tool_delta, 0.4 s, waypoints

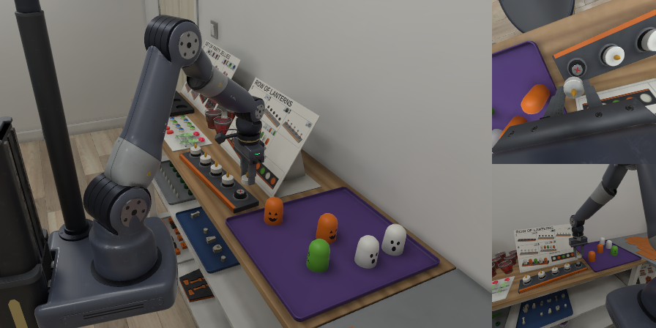R 20 643 1078, 1 100 0, -44 0 90, 37. Base. Camera 738, 1 48 87, 100 -2 0

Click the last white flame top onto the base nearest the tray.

R520513520500500500491 B500500500
